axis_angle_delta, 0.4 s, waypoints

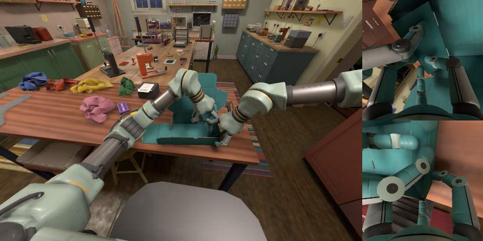R 473 -94 48, 15 33 -93, -35 -87 -36, 44, tips 0 -30 147, 25 15 146, -27 16 147. L 544 -83 77, 8 -57 -82, -12 81 -58, 21, tips 0 14 144, 14 -14 146, -15 -14 146. Base. Camera 105 11 465, 73 11 -68, 14 -99 0

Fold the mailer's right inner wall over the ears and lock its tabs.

right position: 0.2 0.0 0.0; rotation: 0.63 -0.53 -0.57 0.1; gripper: 2.9; thumb: 0.0 0.0 0.0; index: 0.0 -0.1 0.0; middle: 0.6 -0.6 -0.2
left position: 0.1 0.0 -1.2; rotation: 0.78 0.60 0.19 1.2; gripper: 0.0; thumb: 0.0 -0.8 -0.4; index: -1.4 1.1 -0.7; middle: 1.5 1.1 -0.7
base: 0.0 0.0 0.0
